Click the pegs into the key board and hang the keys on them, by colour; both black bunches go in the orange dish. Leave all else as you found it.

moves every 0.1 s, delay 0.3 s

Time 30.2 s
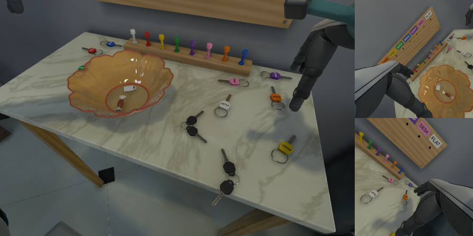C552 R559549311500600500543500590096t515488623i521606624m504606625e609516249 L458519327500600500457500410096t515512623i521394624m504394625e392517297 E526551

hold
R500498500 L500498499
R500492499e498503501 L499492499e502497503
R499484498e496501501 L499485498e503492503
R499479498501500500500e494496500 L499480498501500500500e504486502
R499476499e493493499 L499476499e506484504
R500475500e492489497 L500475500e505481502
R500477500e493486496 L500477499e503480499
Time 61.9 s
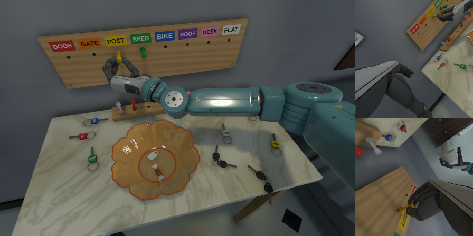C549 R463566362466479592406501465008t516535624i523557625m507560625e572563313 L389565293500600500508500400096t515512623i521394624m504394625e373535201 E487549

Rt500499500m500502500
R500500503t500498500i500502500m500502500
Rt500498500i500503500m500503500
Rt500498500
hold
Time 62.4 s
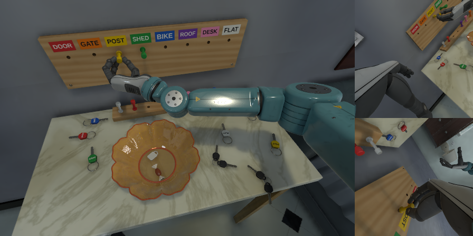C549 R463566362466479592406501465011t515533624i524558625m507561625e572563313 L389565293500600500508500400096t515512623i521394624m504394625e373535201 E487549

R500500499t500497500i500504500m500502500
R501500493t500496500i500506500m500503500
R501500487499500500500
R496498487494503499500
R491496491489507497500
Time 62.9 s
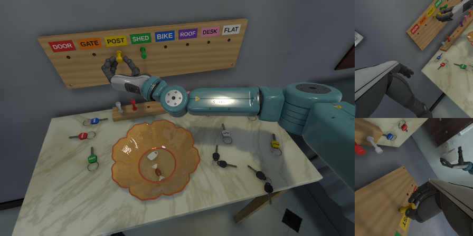C549 R463566362466479592406501465018t515530624i524562625m507564625e572563313 L389565293500600499508500400096t515512623i521394624m504394625e373535201 E487549

R487497493487508496500t500499500
R488497495487508496500
R492498499491505497500
R496500504e493490502
R498501508
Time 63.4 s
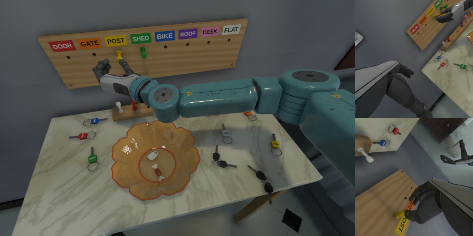C549 R459566357475497597403501475024t515527624i524567625m507566625e566555315 L389565293500600499508499400096t515512623i521394624m504394625e373535201 E487549

R498499511
R498500513
R499499514
R501499514t499497502
Rt499496502
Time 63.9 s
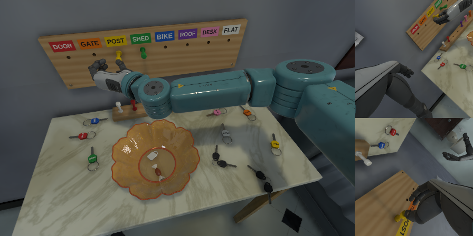C549 R457566359477501597403501477022t516529623i524567625m507566625e563553316 L389565293500600500508500400096t515512623i521394624m504394625e373535201 E487549

Rt498494502
Rt498493502
R501500512
R502500504t497492502
R503500496t497491502
R501501496
R498502498t500498500
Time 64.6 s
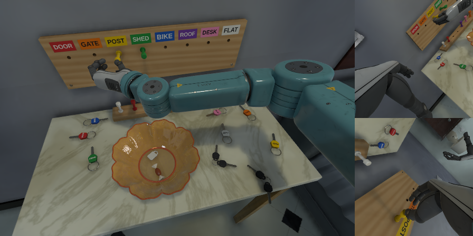C549 R457566359477501597403501477022t516530624i524567625m507566625e563553316 L389565293500600500508500400096t515512623i521394624m504394625e373535202 E487549

R497501503t501503499
R498500505t501504499
R500499504t501504499
R502498504
R504498504t500503499
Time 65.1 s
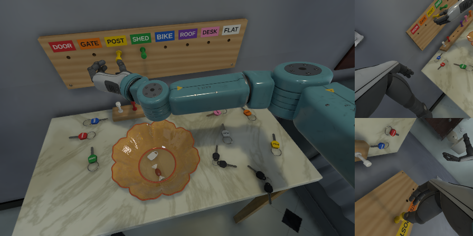C549 R457566358477500597403501477028t514524625i524567625m507566625e563554316 L389565293500600500508500400096t515512623i521394624m504394625e373535201 E487549

R505497504
R504497506
R502498508
R500499511t499499501
R500499513t498498501
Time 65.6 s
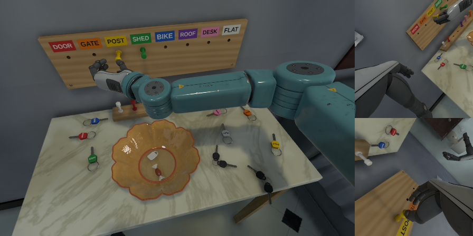C549 R458566359477500597403501477023t516528624i524567625m507566625e564553316 L389565293500600500508500400096t515512623i521394624m504394625e373535201 E487549

R501499513t498496502
hold
Rt498496502
Rt498497501
hold
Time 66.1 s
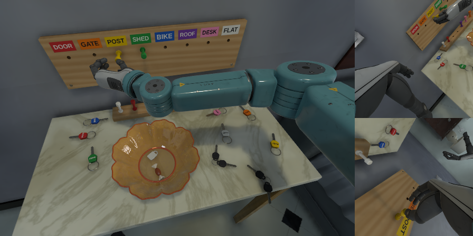C549 R458565361477501597403501477023t516528624i524567625m507566625e564553316 L389565293500600500508500400096t515512623i521394624m504394625e373535202 E487549

R501500504
R502501498500501500500e501497501
R505503494496503500500
R508506493491505501500t500499500
R510510499487507502500t501501500
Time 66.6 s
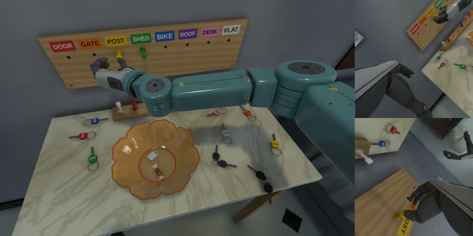C549 R458566360478500597403501478024t515527625i524567625m507566625e564553316 L389565293500600500508500400096t515512623i521394624m504394625e373535201 E487549

R509513505484509502500t501501499
R509515508482509501500
R508515508482509501500
R507516507482508502500
R506517506482507503500
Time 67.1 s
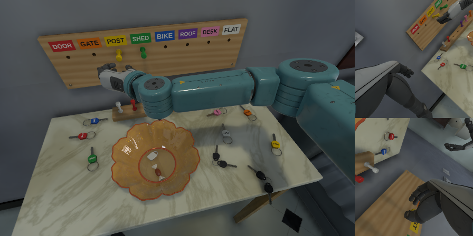C549 R464572360491524597400495492025t515526624i524567625m507566625e564552316 L389565293500600499508500400096t515512623i521394624m504394625e373535201 E487549

R506517505482507503500e498497501
R505517503481507502500
R504516501481506503500
R502516500481505503500
R501517499481504504500
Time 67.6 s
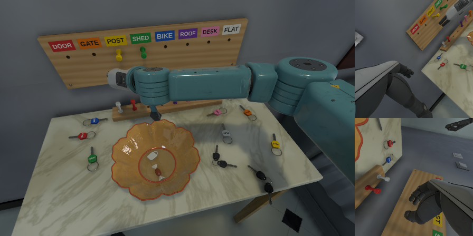C549 R467582362502555584401491508025t515526624i524567625m507566625e562551316 L389565293500600499508499400096t515512623i521394624m504394625e373535201 E487549

R500516498481503504500
R499515497481503504500
R498515496481503505500
R497514497482503505500
R496513498482502505500
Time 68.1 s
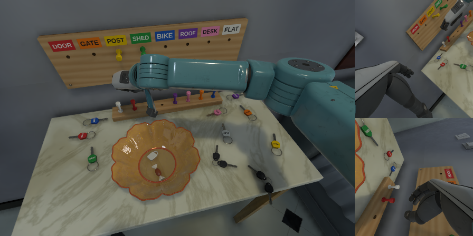C549 R468590361503578562402490518025t515526624i524567625m507566625e562552316 L389565293500600500508500400096t515512623i521394624m504394625e373535201 E487549

R493513501481502506500
R491513505482501506500
R493511509488501505500
R495507510
R498503507499500501500
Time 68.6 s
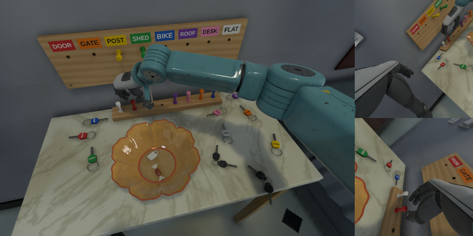C549 R465599359497595531404488526025t515526624i524567625m507566625e559554315 L389565293500600500508500400096t515512623i521394624m504394625e373535201 E487549

R499501502
hold
hold
hold
R499506505
